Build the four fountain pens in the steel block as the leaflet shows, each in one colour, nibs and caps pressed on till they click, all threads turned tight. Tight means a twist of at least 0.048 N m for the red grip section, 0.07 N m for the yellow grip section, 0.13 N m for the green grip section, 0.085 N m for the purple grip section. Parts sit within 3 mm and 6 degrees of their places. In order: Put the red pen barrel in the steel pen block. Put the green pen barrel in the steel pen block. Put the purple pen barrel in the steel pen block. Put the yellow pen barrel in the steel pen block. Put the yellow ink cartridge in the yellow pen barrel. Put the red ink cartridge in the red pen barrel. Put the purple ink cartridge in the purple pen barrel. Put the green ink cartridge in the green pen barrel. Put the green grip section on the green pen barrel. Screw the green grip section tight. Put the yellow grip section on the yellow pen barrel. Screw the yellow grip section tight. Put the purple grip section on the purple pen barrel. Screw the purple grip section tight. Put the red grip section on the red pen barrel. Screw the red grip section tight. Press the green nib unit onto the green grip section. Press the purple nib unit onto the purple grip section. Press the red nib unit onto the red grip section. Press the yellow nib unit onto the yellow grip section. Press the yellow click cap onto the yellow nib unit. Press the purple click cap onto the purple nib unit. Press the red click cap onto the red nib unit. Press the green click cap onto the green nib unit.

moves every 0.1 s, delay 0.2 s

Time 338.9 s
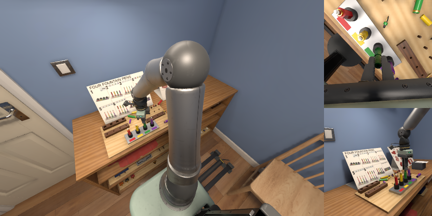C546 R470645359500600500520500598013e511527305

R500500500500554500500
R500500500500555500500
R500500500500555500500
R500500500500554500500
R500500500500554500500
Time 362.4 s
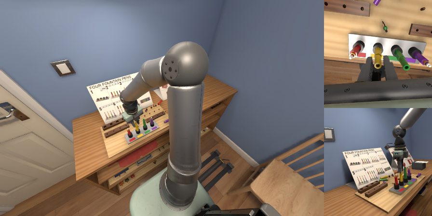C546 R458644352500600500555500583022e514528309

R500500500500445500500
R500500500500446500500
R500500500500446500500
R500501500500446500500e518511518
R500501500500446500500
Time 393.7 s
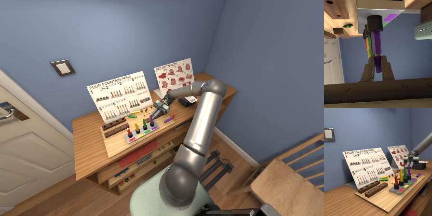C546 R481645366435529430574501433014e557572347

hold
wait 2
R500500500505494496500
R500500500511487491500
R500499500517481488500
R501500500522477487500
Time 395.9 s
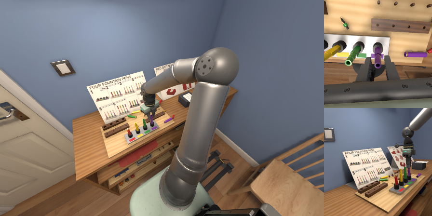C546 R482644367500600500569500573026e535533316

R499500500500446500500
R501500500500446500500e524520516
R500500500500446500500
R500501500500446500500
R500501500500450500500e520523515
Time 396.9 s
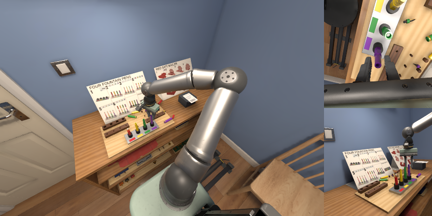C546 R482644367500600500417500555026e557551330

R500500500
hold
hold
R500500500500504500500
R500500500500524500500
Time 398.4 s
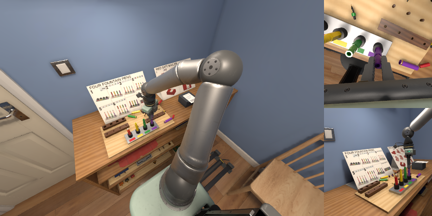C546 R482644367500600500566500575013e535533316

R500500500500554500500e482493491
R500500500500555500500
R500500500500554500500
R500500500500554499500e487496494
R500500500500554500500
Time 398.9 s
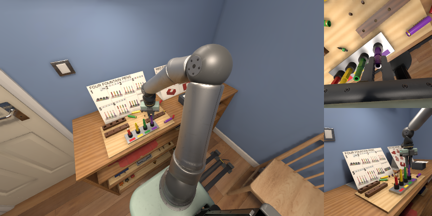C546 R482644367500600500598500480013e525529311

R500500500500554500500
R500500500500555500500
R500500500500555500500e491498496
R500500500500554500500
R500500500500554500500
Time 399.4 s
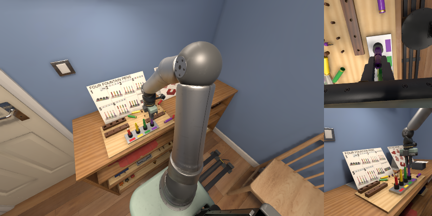C546 R482644367500600500531500405013e519528308

R500500500500550499500
R500500500500531499500
R500500500500511500500
hold
hold
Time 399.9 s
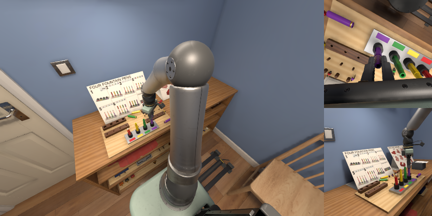C546 R482644367500600500454500411013e515527306

R500500500500499500510
R500500500500500500509
hold
hold
R500500500500496500500
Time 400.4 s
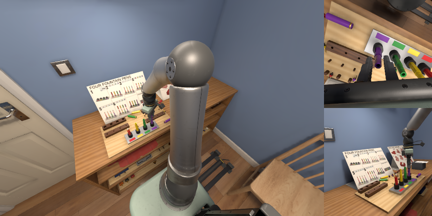C546 R482644367500600500453500412022e515527306

R500500500500476500500e506501502
R500500500500456500500
R501500500500447500500
R500500500500445500500e511502505
R500501500500446500500
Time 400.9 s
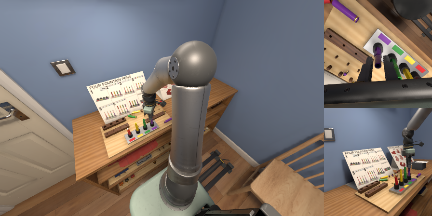C546 R482644367500600500497500400022e517527307

R500500500500446500500
R500500500500446500500
R500500500500446500500e514504507
R500500500500445500500
R500500500500445500500
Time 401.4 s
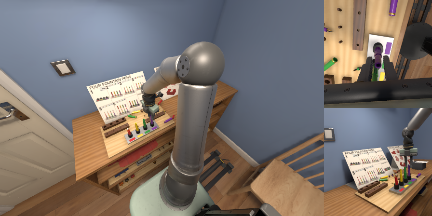C546 R482644367500600500585500448022e524529310

R500500500499446500500e516506509
R500500500499446500500
R500500500500446500500e520508510
R500500500500446500500
R501501500500446500500
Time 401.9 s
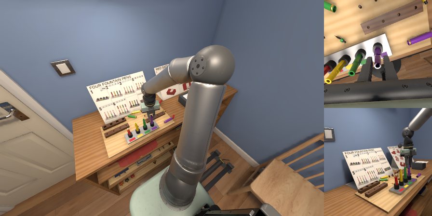C546 R482644367500600500592500538022e531531314

R500501500500446500500e523513513
R500500500500446500500
R500500500500446500500e525518515
R499500499500446500500
R500500500500446500500
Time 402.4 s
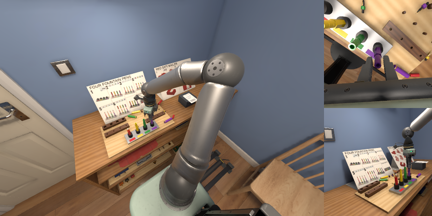C546 R482644367500600500513500599022e543538320

R500500500500446500500e523523516
R500501500500445500500
R500501501500445500500
R500500500500446500500
R500500500500446500500e517527514
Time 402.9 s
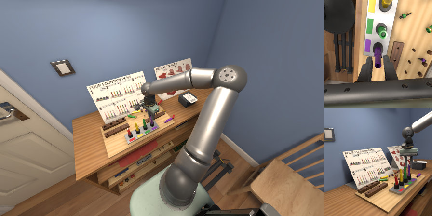C546 R482644367500600500415500552022e558553331

R500500500500450500500
R500500500500469500500
R500500500500490500488
hold
hold
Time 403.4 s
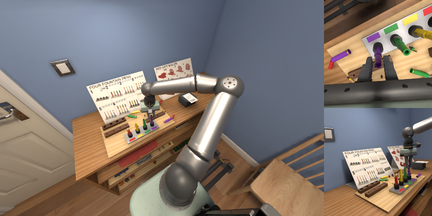C546 R482644367500600500403500475020e564562336

hold
R500500500500504500497
R500501499500523500500
R500501499500544500500e489481491
R500501500500553500500
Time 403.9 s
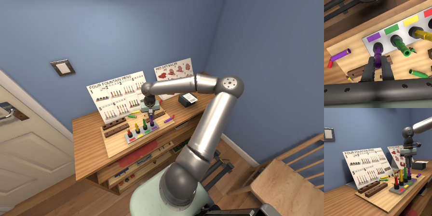C546 R482644367500600500403500478013e563561336

R500501500500554500500
R500501500500554500500
R500501500500555500500e480478486
R500501500500554500500
R500501500500554500500
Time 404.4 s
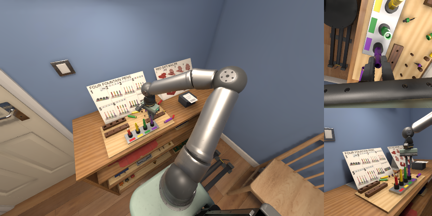C546 R482644367500600500425500566013e555549328

R500501500500554500500
R500500500500554500500e477483487
R500501500500554500500
R500501500500555500500
R500500500500555500500e478489488
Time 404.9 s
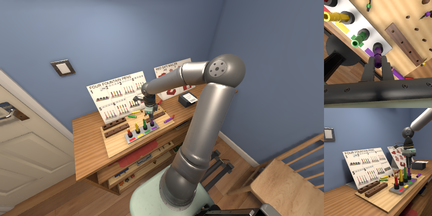C546 R482644367500600500520500598013e543537320

R500500500500554500500
R500501500500554500500
R500501500500554500500
R500500500500554500500e485495493
R500500500500554500500
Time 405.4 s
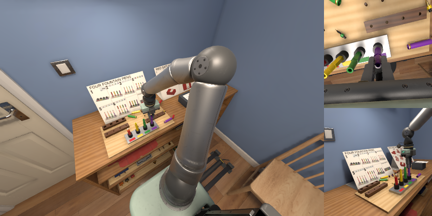C546 R482644367500600500598500521013e528530312

R500501500500554500500
R500501500500555500500
R500500500500555500500e490498496
R500500500500554500500
R500500500500554500500
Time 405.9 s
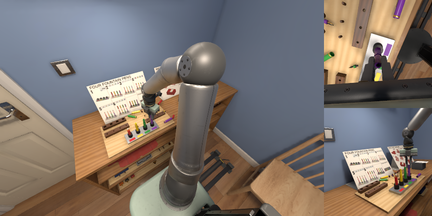C546 R482644367500600500567500426013e521528309

R500500500500554500500
R500501500500554500500
R500500500500551500500
R500500500500532500500
hold
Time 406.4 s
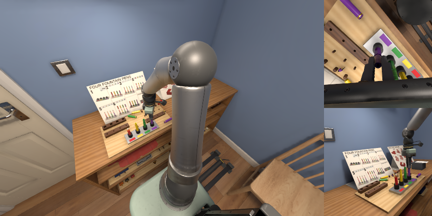C546 R482645367500600500480500402013e516527307

hold
hold
R500500500500500500509
hold
hold
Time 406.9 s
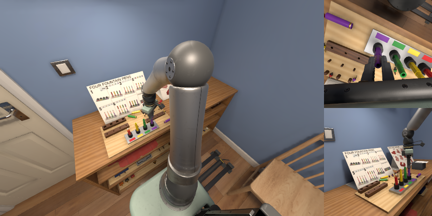C546 R482644367500600500454500411015e515527306

hold
R500500500500487500500e505501503
R500500500500465500500
R501500501500451500500
R500500500500446500500
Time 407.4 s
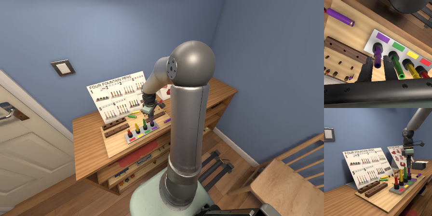C546 R482645367500600500477500403022e516527307

R500501500500446500500e511502505
R500501500500446500500
R500500500500445500500
R500499500500445500500e513503505
R500500500500446500500
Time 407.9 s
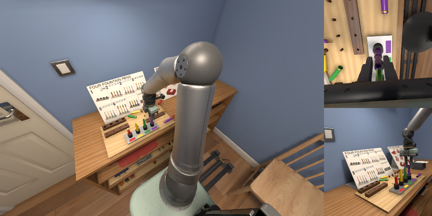C546 R482645367500600500572500431022e521528309

R500501500500446500500
R500500499500446500500e516505508
R500500500500446500500
R501500501500445500500
R500500500500445500500e520510511
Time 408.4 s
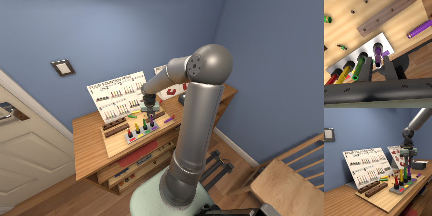C546 R482645367500600500596500528022e530531313

R500500500500446500500
R500500500500446500500e523513513
R500500500500446500500
R500501500500446500500
R499501500500446500500e524519515
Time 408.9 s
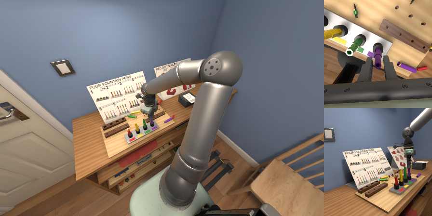C546 R482644367500600500533500594022e540535318

R500500500500446500500
R501500500500446500500
R500500499500446500500e522523517
R500500500500446500500
R500500500500446500500
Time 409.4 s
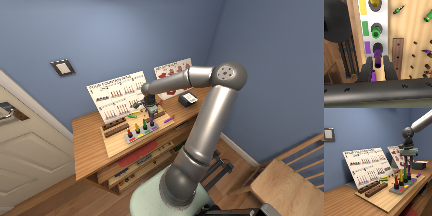C546 R482644367500600500435500576022e552546326

R500501500500446500500e517526515
R500501500500446500500
R500500500500458500500
R500500500500481500500
R500500500500496500488
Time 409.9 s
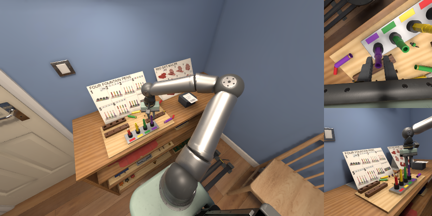C546 R482645367500600500402500479022e563561336

hold
hold
hold
R500500500500512500500e499497498
R500500500500535500500
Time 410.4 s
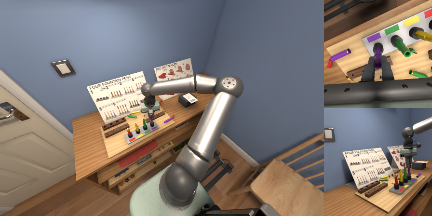C546 R482645367500600500403500475013e563562336

R500500500500550500500
R500500500500554500500e485476486
R500500500500554500500
R500500500500554500500
R500500500500554500500e479477485
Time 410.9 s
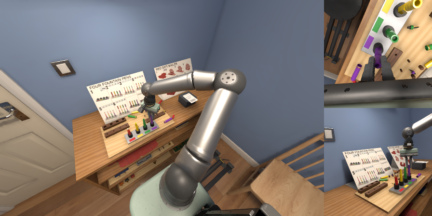C546 R482645367500600500419500558013e556550330

R500500500500555500500
R500500500500555499500e477480485
R500500500500554499500
R500500500500554500500
R500500500501555500500e477484487
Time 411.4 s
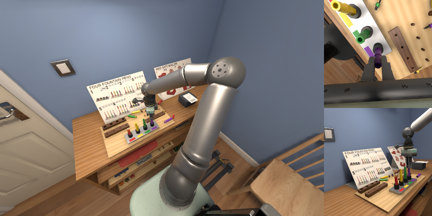C546 R482645367500600500510500600013e544539321

R500500500500554499500
R500500500500554500500
R500500500500554500500
R500500500500554500500e482493491
R500500500500554499500
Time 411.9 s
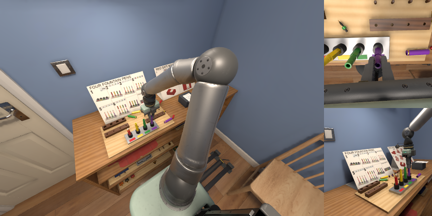C546 R482645367500600500591500541013e531531314

R500500500500554499500
R500500500500555500500e487496493
R501500500500555500500
R501500500500554500500
R500500500500554500500
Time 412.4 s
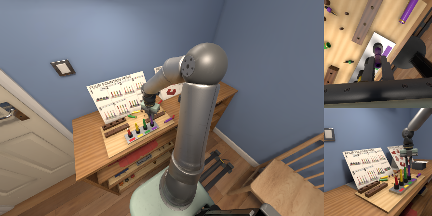C546 R482645367500600500581500442013e523529310

R500500500500554499500
R500500500500554499500e492499497
R500500500500555500500
R501500500500555500500
R500500500500542500500
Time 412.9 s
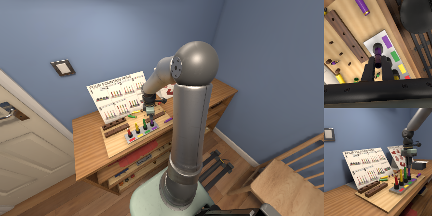C546 R482645367500600500501500400013e518528308

R500500500500519500500
hold
hold
R500500500500500500509
hold
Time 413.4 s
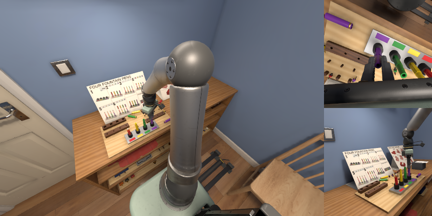C546 R482645367500600500454500411013e515527307

hold
hold
R500500500500496500500
R500500500500477500500
R500500500500456500500e508501504
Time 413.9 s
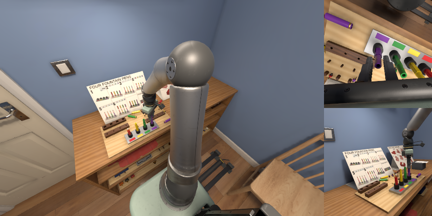C546 R482645367500600500456499410022e515527307

R500500500501447500500
R500500500501446500500
R500500500500446500500e511503506
R500501500499445500500
R501500500500445500500
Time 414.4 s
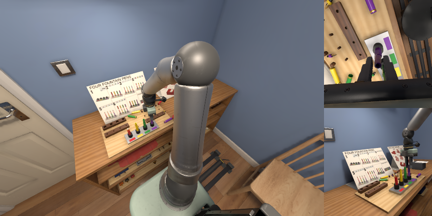C546 R482645367500600500548500412022e520528309

R500500500500446500500e513503506
R500500500500446500500
R500500500500446500500
R500500499500446500500e517506508
R500501500500446500500
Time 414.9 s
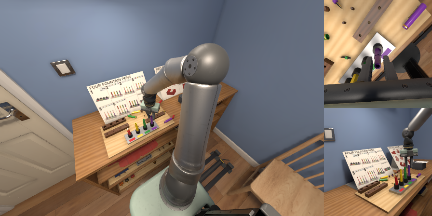C546 R482645367500600500599500487022e525529311

R500500501500446500500
R499500500500446500500e521510511
R500500500500445500500
R501500500500445500500e524514513
R500500500500446500500
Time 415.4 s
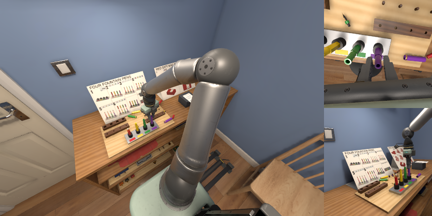C546 R482645367500600500561500579022e535533316

R500501500500446500500
R500500500500446500500e524519516
R500500500500446500500
R500501500500446500500
R499500499500446500500e521524515
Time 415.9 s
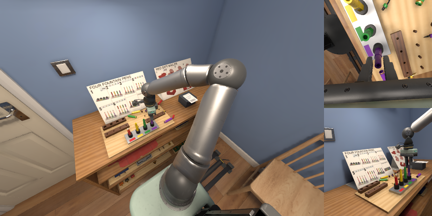C546 R482645367500600500452500588022e551545326

R500500500500446500500
R501500501500450500500
R500500500500469500500
R500500500500489500479
hold
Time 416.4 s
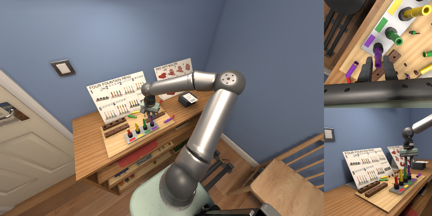C546 R482645367500600500402500521022e559555332

hold
hold
R500500500500504500500
R500500500500524500500e495492495
R500501500500544500500
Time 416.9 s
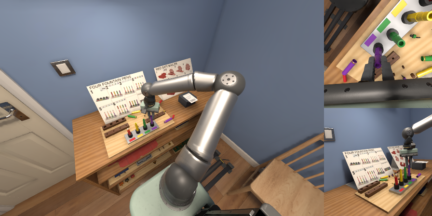C546 R482645367500600500402500517013e560556333

R500501500500553500500
R500500500500554500500
R500500500501554500500e479478485
R500500500501555499500
R500500500500555500500
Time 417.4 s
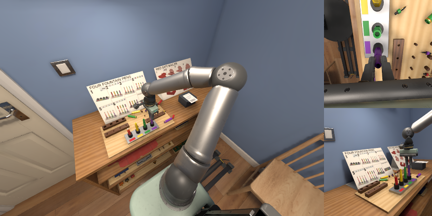C546 R482645367500600500459500591013e551544325

R500500500500554500500
R500500500500554500500e477485488
R500500500500554499500
R500500500500554500500
R500500500500554500500e480491489
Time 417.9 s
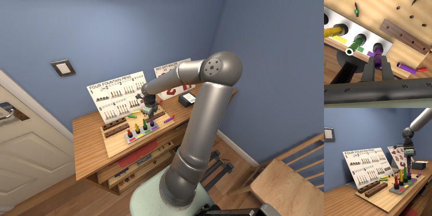C546 R482645367500600500550500587013e540536319

R500500500500554500500
R500500500500554499500
R500500500500554499500e484495493
R500500500500555500500
R501500500500555500500
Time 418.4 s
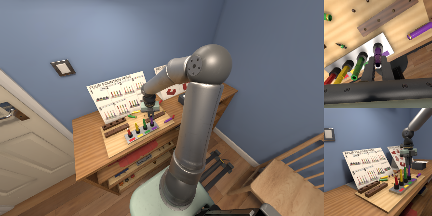C546 R482645367500600500600500490013e527530312

R500500500500554500500
R500500500500554500500
R500500500500555500500e491498497
R500500500500555499500
R501500500500555500500
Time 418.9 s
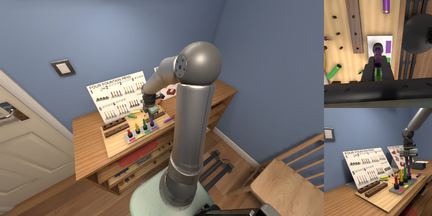C546 R482645367500600500551500414013e520528309

R500500500500555500500
R500500500500551500500
R500500500500532500500
R500500500500512500500
hold
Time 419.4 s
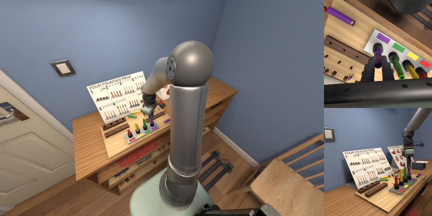C546 R482645367500600500458500409013e515527307

hold
R500500500500500500513
hold
hold
hold
hold
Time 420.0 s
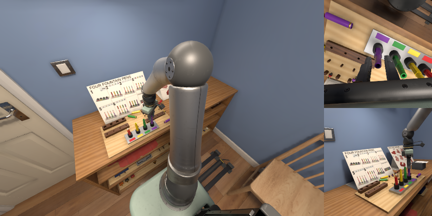C546 R482645367500600500454500411026e514527307

hold
R500487500
R502475501500499500500
R512476506500490500500
R522483513500479499500e511499495
R529490518500473499500
R533495519500470499500
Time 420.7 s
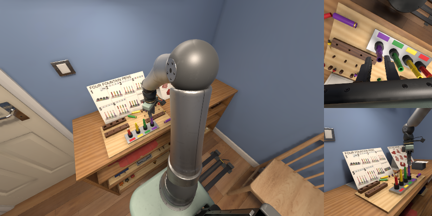C546 R484637368500600500460500408026e516525302

R534502520500469499500
R534506520501469499500
R532511519501469499500
R531515518500469499500
R529520517500469499500
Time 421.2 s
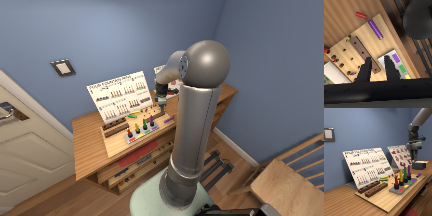C546 R504636380501600501521501402026e524528307

R526523515501469499500e523512520
R523527513501469499500e524514521
R520531512500469499500
R515534510500469499500
R512535507501471500500
